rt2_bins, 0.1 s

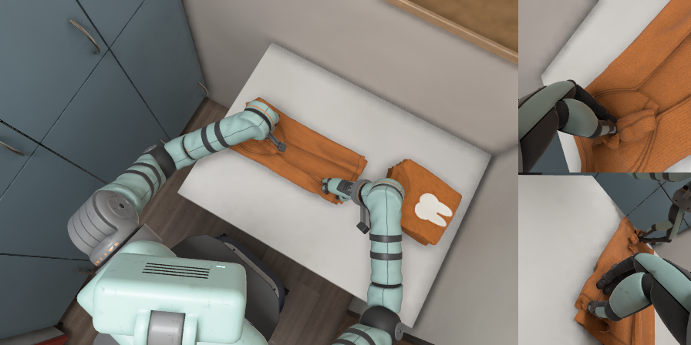R 479 -55 19, 0 0 -100, -13 99 0, 20, tips 13 23 105, 17 55 105, 3 56 105. L 483 187 36, -30 -5 -95, -93 -23 30, 0, tips 11 -33 105, 16 -41 105, 3 -43 106. Base. Camera 189 -42 1146, 18 15 -97, 66 -75 0

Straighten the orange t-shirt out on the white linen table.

0 128 128 128 128 128 128 209 128 130 128 128 126 128 128 126 129 128 128 128 128 128 128 255 128 128 128 128 128 128 128 128 128 128 128 128
